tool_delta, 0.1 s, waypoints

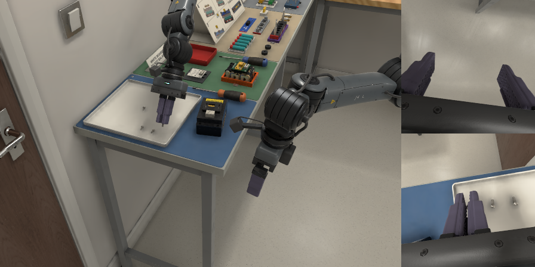R -121 677 877, -23 79 -57, -93 0 38, 8. L 137 633 603, -12 99 9, 47 -2 88, 94. Base. Camera 742, -1 64 77, 100 1 0

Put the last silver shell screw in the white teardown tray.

R496506512500497499492 L499500500 B500500500
